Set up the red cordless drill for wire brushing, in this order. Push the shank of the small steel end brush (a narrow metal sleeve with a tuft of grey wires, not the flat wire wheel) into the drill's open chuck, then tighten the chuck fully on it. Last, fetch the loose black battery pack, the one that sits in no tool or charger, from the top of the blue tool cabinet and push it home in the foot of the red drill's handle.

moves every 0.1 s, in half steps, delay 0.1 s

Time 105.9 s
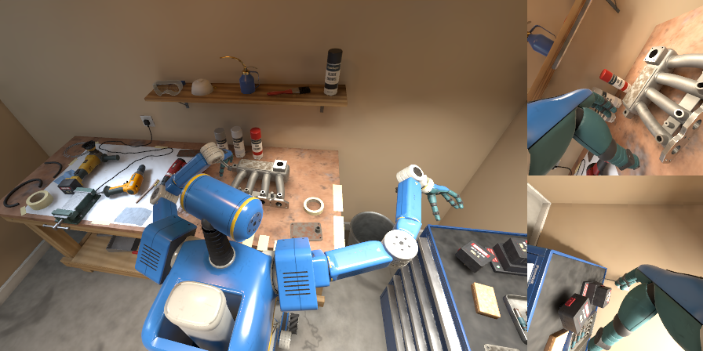C544 R666713405537562431588500547096t515488623i521604625m504606625e590688353 L437707481481597513465506406084t515503625i521404625m504403625e371710436

hold
hold
hold
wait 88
R512510488
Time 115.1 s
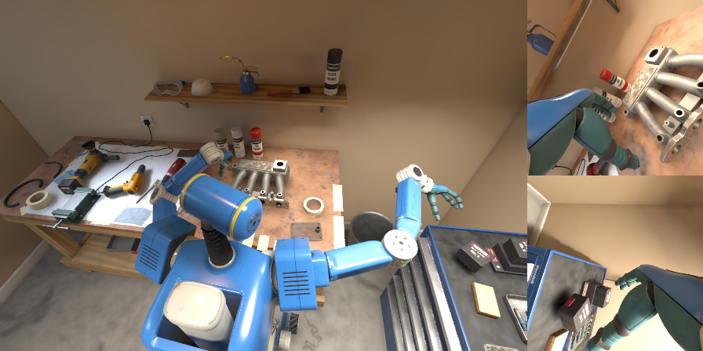C544 R666713405537562431588500547096t515488623i521604625m504606625e590688353 L437707481481597513465506406084t515503625i521404625m504403625e371710436

R527528479
R540544469
R547552465503498501500
R548552463
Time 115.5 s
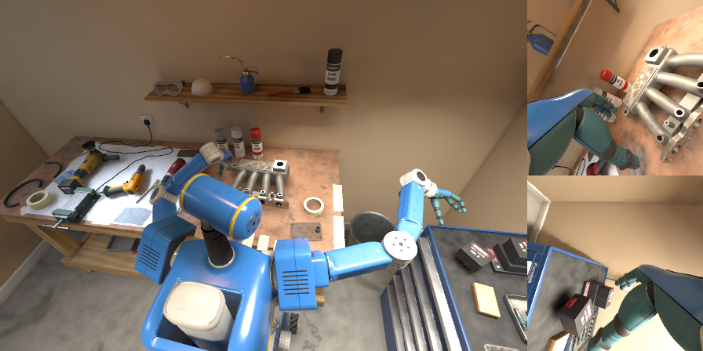C544 R673720401536562430589500547096t515488623i521604625m504606625e590691352 L437707481481597513465506406084t515503625i521404625m504403625e371710436

R542548461
R534544459
R524536462
R518528464
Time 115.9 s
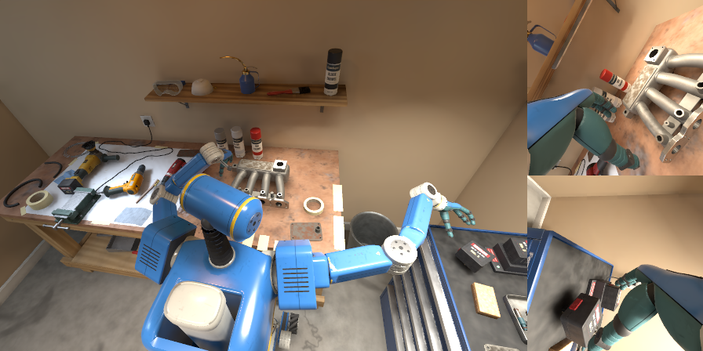C544 R681731393537563431588500547096t515488623i521604625m504606625e590695349 L437707481481597513465506406084t515503625i521404625m504403625e371710436

R512522470
R507510480
hold
hold
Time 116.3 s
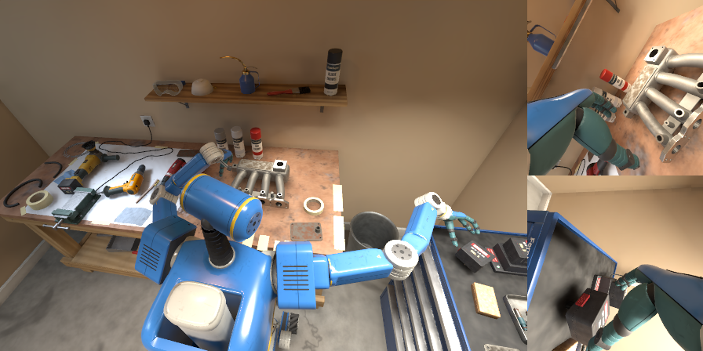C544 R684735389537563431588500547096t515488623i521604625m504606625e591695347 L437707481481597513465506406084t515503625i521404625m504403625e371710436

hold
hold
R496496498
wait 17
R504508486
R508520474
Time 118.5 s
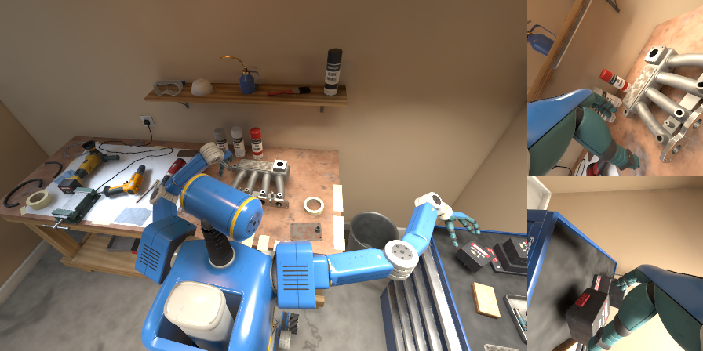C544 R684735389537563431588500547096t515488623i521604625m504606625e591695347 L437707481481597513465506406084t515503625i521404625m504403625e371710436

R514530461
R515532459500500500500
R516530460
R513524467
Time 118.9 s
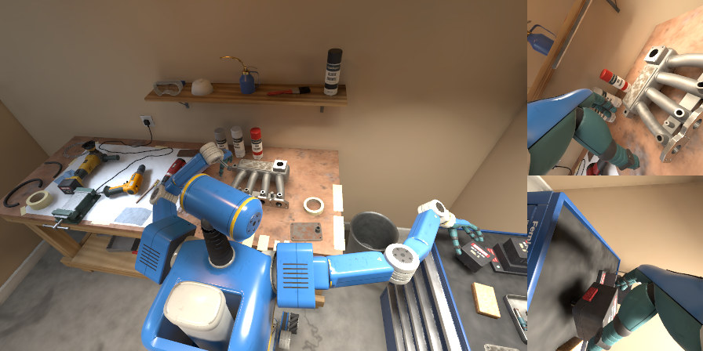C544 R688742381537563431588500547096t515488623i521604625m504606625e591697344 L437707481481597513465506406084t515503625i521404625m504403625e371710436

R510520473
R507514480
hold
hold
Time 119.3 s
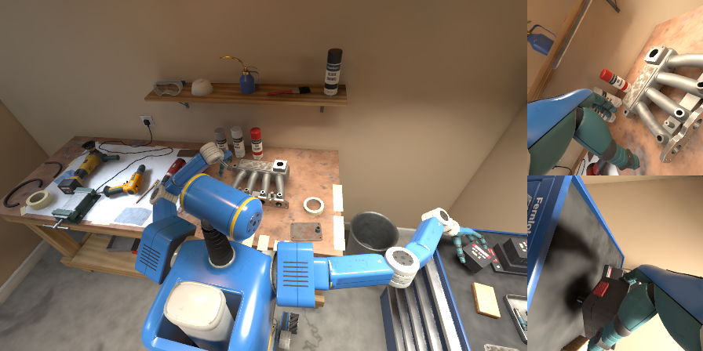C544 R690747377537563431588500547096t515488623i521605625m504606625e591699343 L437708481481597513465506406084t515503625i521404625m504403625e371710436

R496496498i501502499
Ri501501500
Ri500502499
hold
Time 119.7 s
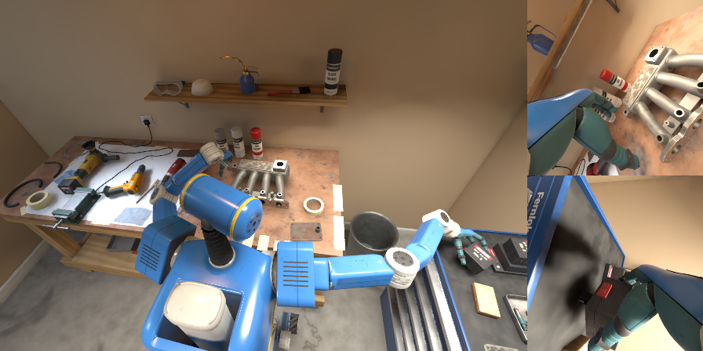C544 R690747376537563431588500547096t515488623i521605625m504606625e591699342 L437707481481597513465506406084t515503625i521404625m504403625e371710436

hold
hold
hold
hold
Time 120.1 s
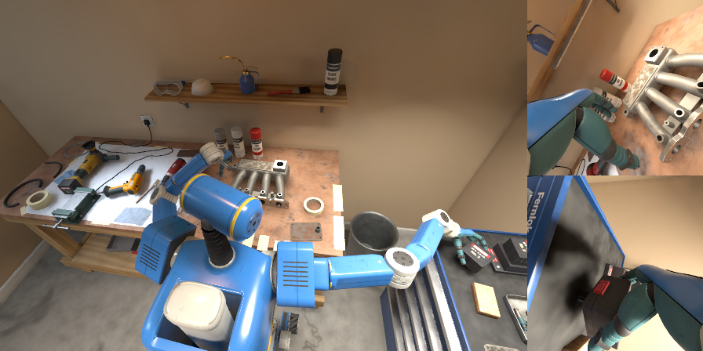C544 R690747376537563431588500547096t515488623i521606624m504606625e591699342 L437707481481597513465506406084t515503625i521404625m504403625e371710436

hold
hold
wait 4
Rt500505502i500490502m500495500
hold
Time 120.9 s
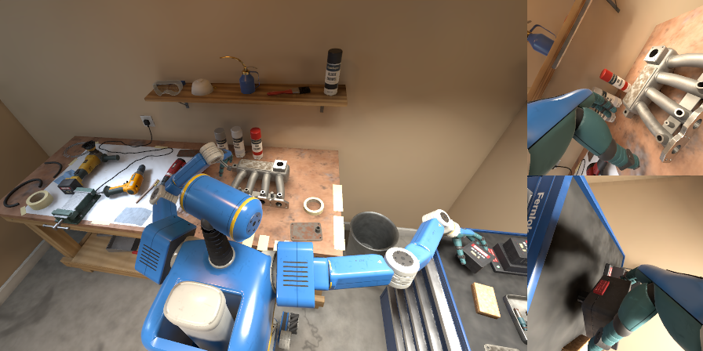C544 R690747376537563431588500547096t515489623i521604624m504605625e591699342 L437707481481597513465506406084t515503625i521404625m504403625e371710436

Ri500492501m500495500
Ri501500500m500495500
Rt500501500i500502500m500495500
Rm500495500
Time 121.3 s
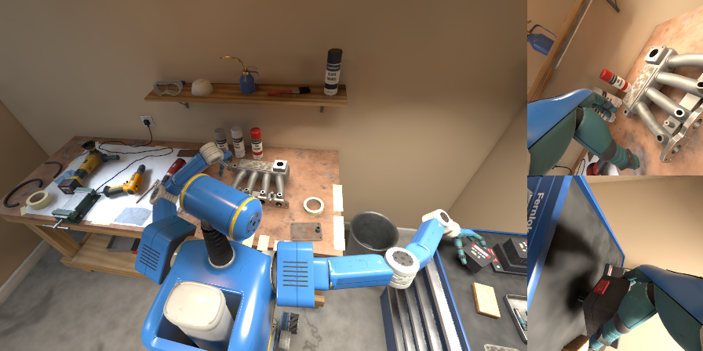C544 R690747376537563431588500547091t515492624i521599625m504598625e591699342 L437707481481597513465506406084t515503625i521404625m504403625e371710436

Rm500495500
Rm500495500
Rm500495500
Rm500495500
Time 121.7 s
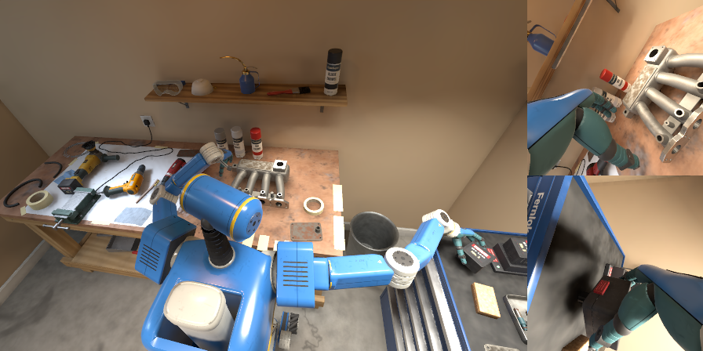C544 R690747376537563431588500547089t516492624i521599625m504592625e591699342 L437707481481597513465506406084t515503625i521404625m504403625e371710436

Rt500505501i500498500m500499500
Rt500519503i500489502m500496500
Rt500532502i500481502m500492499
Rt501534500i499478501m500487498
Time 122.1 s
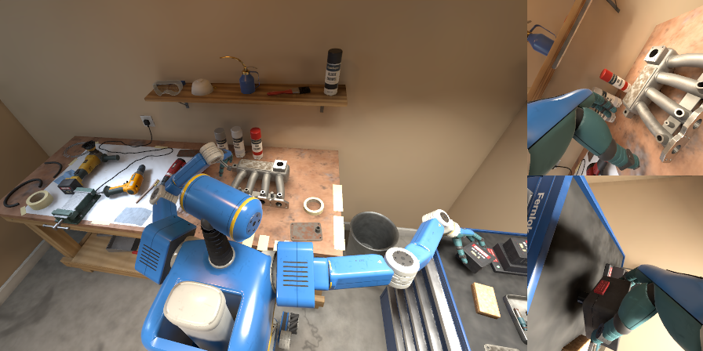C544 R690747376537563431588500547075t515502626i521592627m504591626e591699342 L437707481481597513465506406084t515503625i521404625m504403625e371710436

Rm500485498
Rt501530498m500484498
hold
Rt501531498
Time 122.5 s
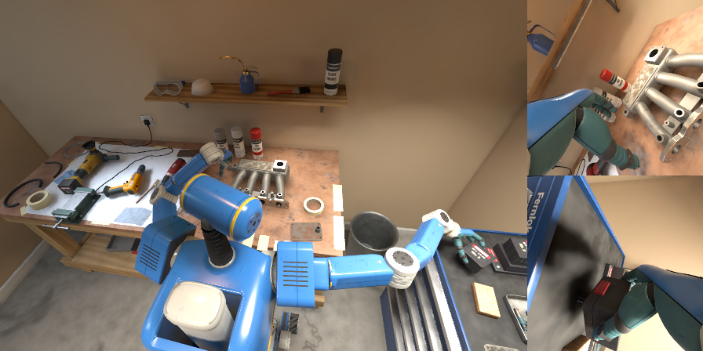C544 R690747376537563431588500547073t516501626i520589627m504590625e591699342 L437707481481597513465506406084t515503625i521404625m504403625e371710436

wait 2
R499490498
R499474498
R497450499
R492420502
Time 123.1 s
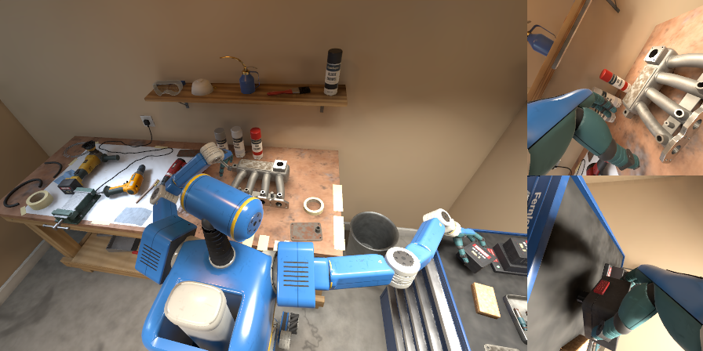C544 R691744377537563431588500547073t517502626i521589627m504589625e591697342 L437708481481597513465506406084t515503625i521404625m504403625e371710436

R485404514500500500500
R473400537t498531498i500484500m500487498
R462412557
R457426572
